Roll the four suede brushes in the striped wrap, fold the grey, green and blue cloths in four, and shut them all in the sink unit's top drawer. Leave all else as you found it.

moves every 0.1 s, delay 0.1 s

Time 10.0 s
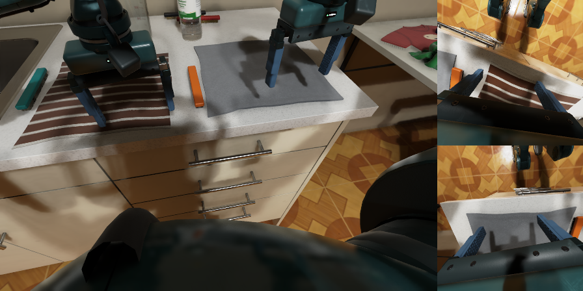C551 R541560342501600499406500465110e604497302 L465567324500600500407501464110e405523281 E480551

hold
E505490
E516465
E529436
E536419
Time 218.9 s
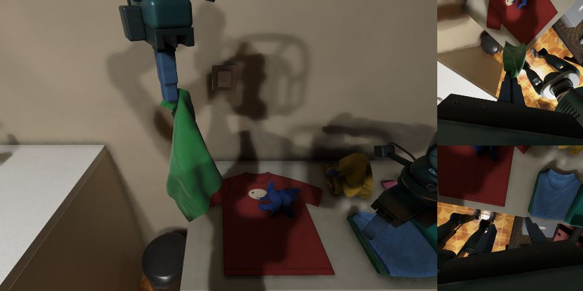C536 R586600315500600508591496541061e634533255 L483535332500600500550500413002e419501300 E505536

hold
hold
hold
hold
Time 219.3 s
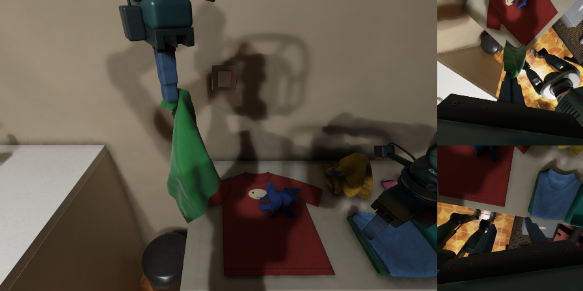C536 R586600315500600508591496541061e634533255 L483535332500600500550500413002e419501300 E505536

hold
hold
hold
hold
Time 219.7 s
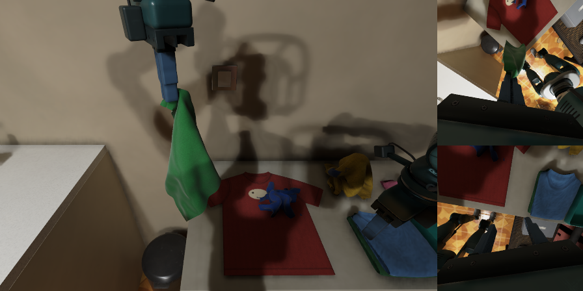C536 R586600315500600508591496541061e634533255 L483535332500600500550500413002e419501300 E505536

hold
hold
hold
hold
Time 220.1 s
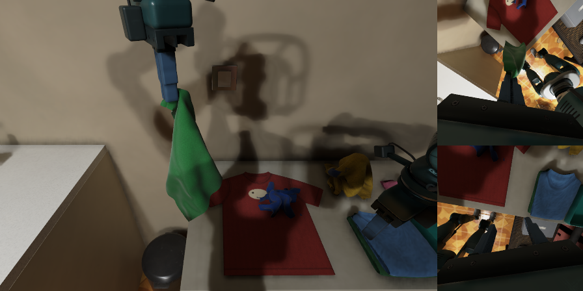C536 R586600315500600508591496541061e634533255 L483535332500600500550500413002e419501300 E505536

hold
hold
hold
hold
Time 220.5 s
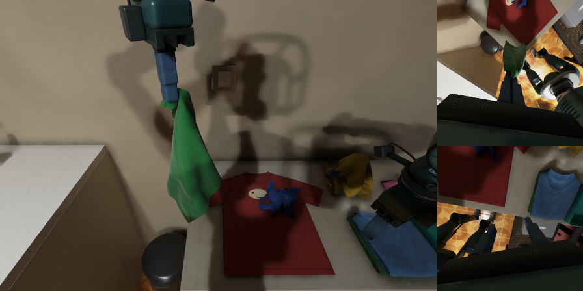C536 R586600315500600508591496541061e634533255 L483535332500600500550500413002e419501300 E505536

hold
hold
hold
hold
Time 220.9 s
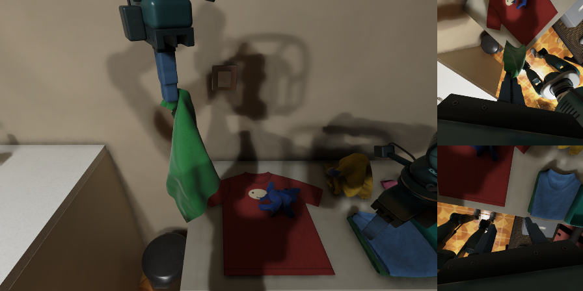C536 R586600315500600508591496541061e634533255 L483535332500600500550500413002e419501300 E505536

hold
hold
hold
hold
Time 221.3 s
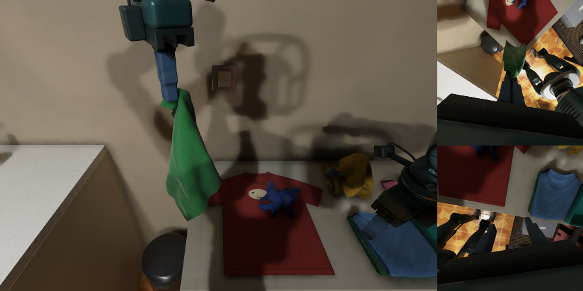C536 R586600315500600508591496541061e634533255 L483535332500600500550500413002e419501300 E505536

hold
hold
hold
hold
L501500500501503500500
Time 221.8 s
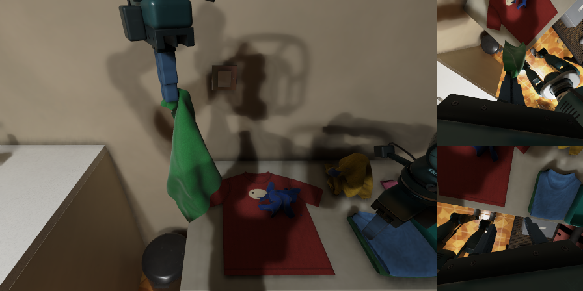C536 R586600315500600508591496541061e634533255 L483535332500600500550500413002e419501300 E505536

L501500500501506500500
L501500500500508500500
L501500500499510500500
L501500500500511500500e502497499
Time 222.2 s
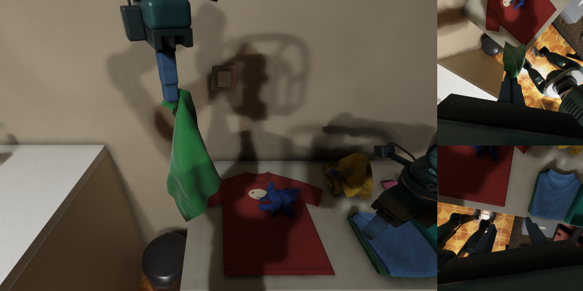C536 R586600315500600508591496541061e634533255 L483535332500600500539500408002e419502301 E505536

L501500500500512500500e501493496
L502499500500514500500
L502499500500515500500
L501500500500515500500
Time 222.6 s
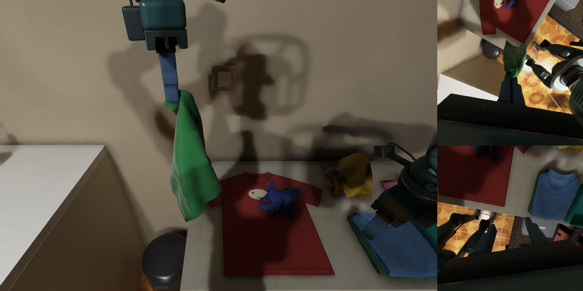C536 R586600315500600508591496541061e634533255 L484535332500600500522500402002e420501301 E505536

L501500500500516500500
L502500500500517500500
L502500500500517500500e502501501
L502500500500517500500e502494496
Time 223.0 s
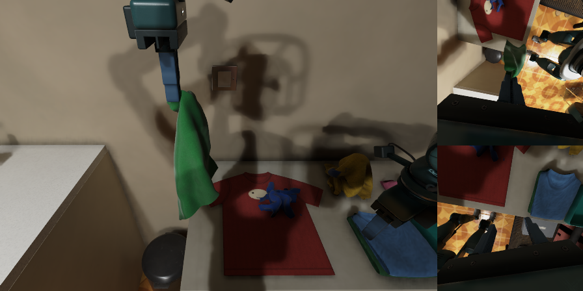C536 R586600315500600508591496541061e634533255 L485535332500600500497500400002e420502302 E505536

L502500500500518500500
L502500500500518500500e502499500
L502500500499519500500
L502500500499519500500
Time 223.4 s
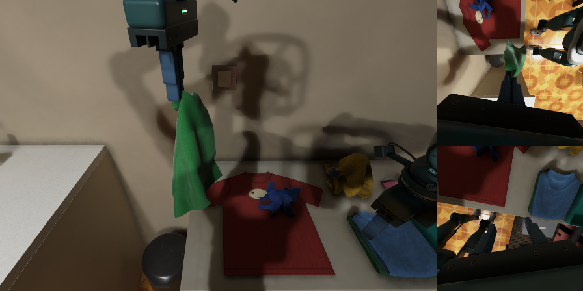C536 R586600315500600508591496541061e634533255 L486535332500600500466500406002e421501301 E505536

L501500500500519500500
L501500500500518500500e500498499
L502500500500518500500e501493496
L502500500500517500500
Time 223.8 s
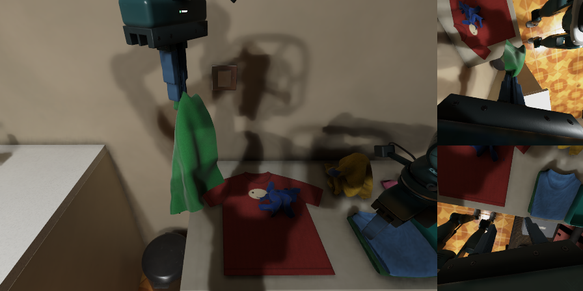C536 R586600315500600508591496541061e634533255 L486535332500600500444500417002e422501301 E505536

L502500500500517500500
L502500500500517500500
L501500500500516500500
L501500500500515500500
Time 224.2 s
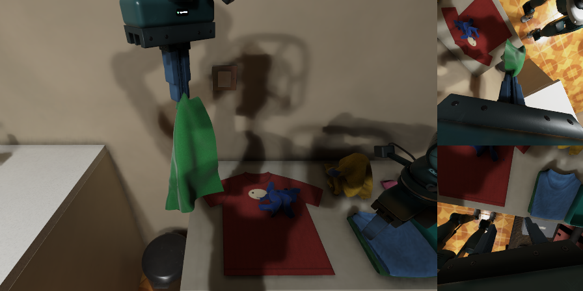C536 R586600315500600508591496541061e634533255 L487535332500600500422500437002e422502302 E505536

L502500500500514500500e501496497
L502500500500512500500e501491494
L501500500500511500500
L501500499500511500500
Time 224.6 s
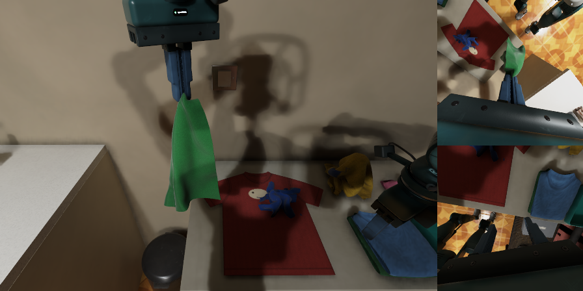C536 R586600315500600508591496541061e634533255 L488535332500600500413500452002e423501301 E505536

L501500500500510500500
L501500500499508500500
L501500500499506500500
L500500500500503500500
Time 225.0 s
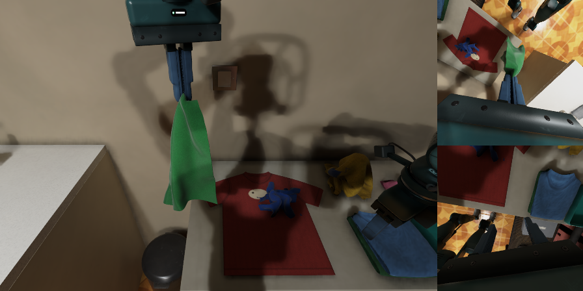C536 R586600315500600508591496541061e634533255 L488535332500600500407500464002e423502302 E505536

hold
hold
hold
hold
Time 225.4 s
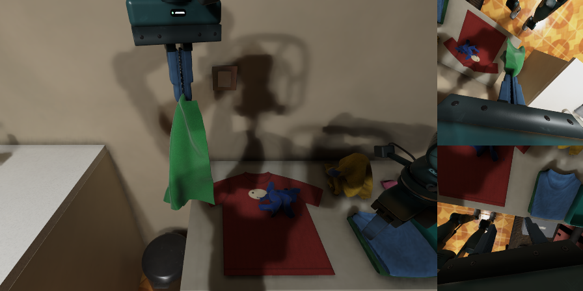C536 R586600315500600508591496541061e634533255 L488535332500600500406500466002e423502302 E505536

hold
hold
hold
hold
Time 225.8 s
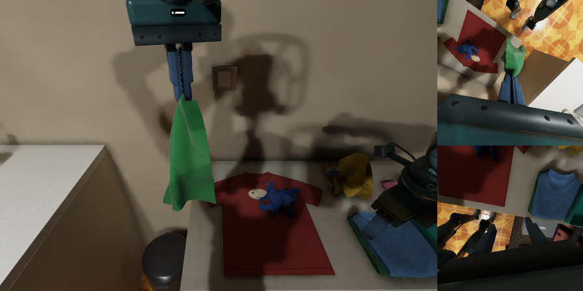C536 R586600315500600508591496541061e634533255 L488535332500600500406500466002e423502302 E505536

hold
R495498500501498503500
R489496499502495506500
R484494498502492508500
R482493498502491509500
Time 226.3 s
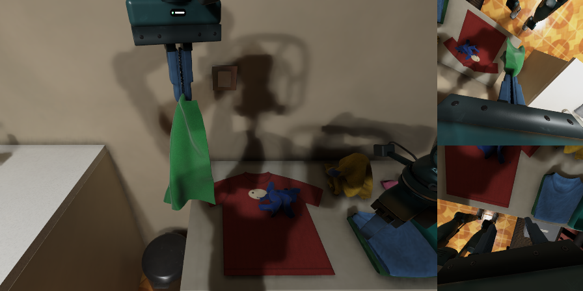C536 R581598315492599510588502548061e635533253 L488535332500600500406500466002e423502302 E505536

R480492498503490510500
R478492497503490512500
R476491497504489513500
R474490497504488513500
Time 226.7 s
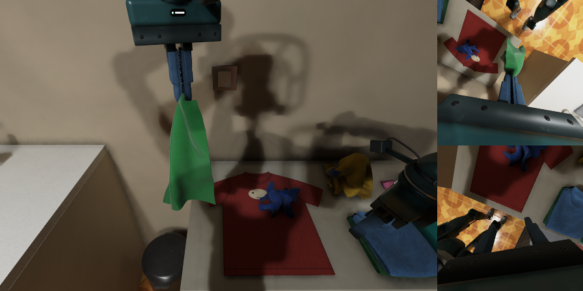C536 R572595314473596512578514561061e636535251 L488535332500600500406500466002e423502302 E505536

R473489497504488513500
R473490496504489513500
R474490496505489513500
R474489496505490513500
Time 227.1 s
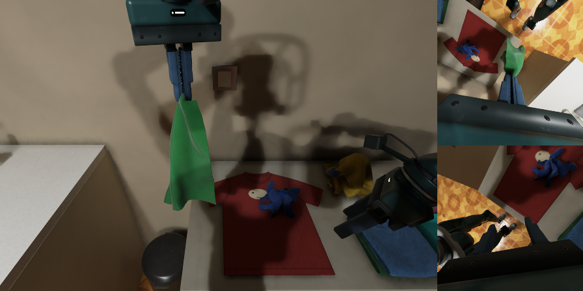C536 R560590312453587511562524575061e636536250 L488535332500600500406500466002e423502302 E505536

R473489496505491513500
R474490497506493511500
R475491498506494510500e500498502
R475491498507495511497
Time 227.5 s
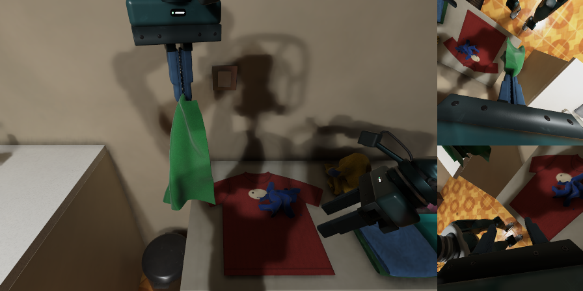C536 R547585310435575512546527585061e636536251 L488535332500600500406500466002e423501302 E505536

R473490499509497511500
R471490500510498512500
R470490501511498512500
R469490502512498512497
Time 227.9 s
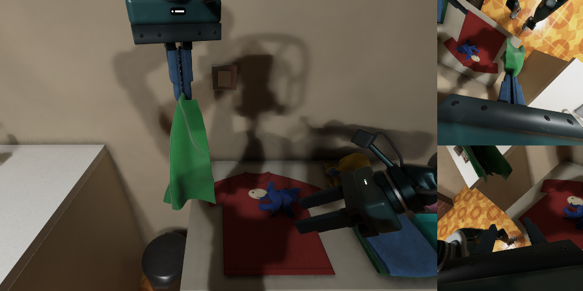C536 R535581310424562519540522589058e635538253 L488535332500600500406500466002e423501302 E505536

R470490502513499513500
R471490502513499513500
R472490503513499512500
R473490504512499511496
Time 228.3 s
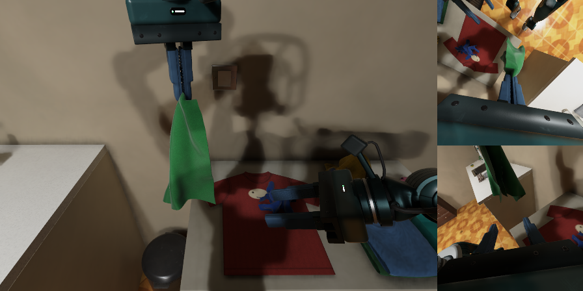C536 R522577311413542527535511593055e634540259 L488535332500600500406500466002e423501302 E505536

R476491502511499510500
R479492501510500510500
R483493501508500508500
R487495501506499506500
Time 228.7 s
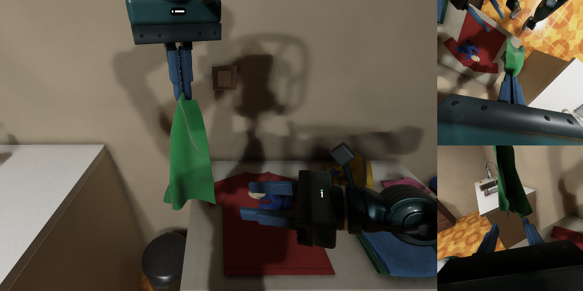C536 R512573312408523531532501595051e630538268 L488535332500600500406500466002e423501302 E505536

R493498501503500503500
hold
hold
hold
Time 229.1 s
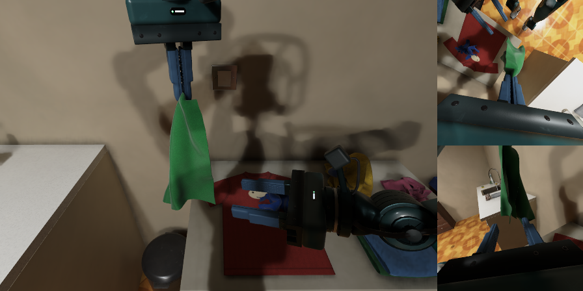C536 R511572312408521532533500595051e628537270 L488535332500600500406500466002e423501302 E505536

R497501501
R495501502500500500497
R493501502
R491501502
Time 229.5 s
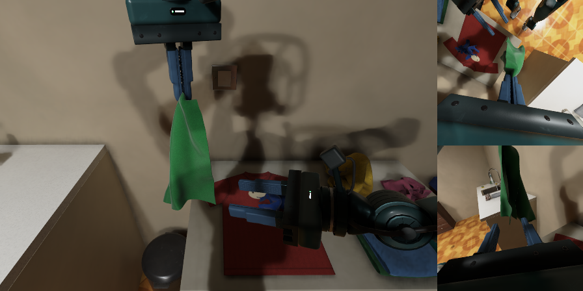C536 R508573313408521532533500595048e626534273 L488535332500600500406500466002e423501302 E505536

R490502503
R490503504500500500496
R490503504
R489503503
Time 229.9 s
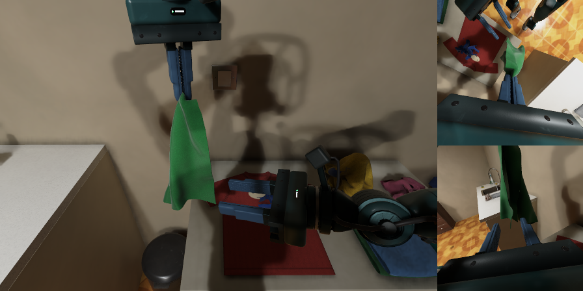C536 R504574314407521532533500595044e621531280 L488535332500600500406500466002e423501302 E505536

R489502503
R490502503500500500497
R490502503
R491502502
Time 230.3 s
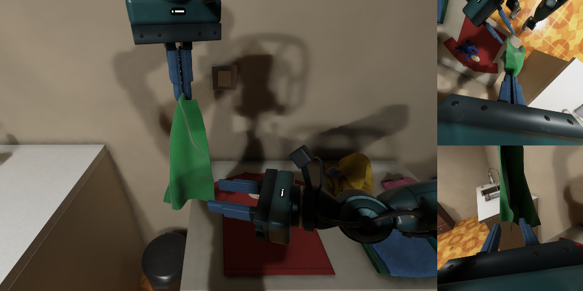C536 R499575315407521532532500595041e616529285 L488535332500600500406500466002e423501302 E505536

R493501502
R495501502
hold
hold
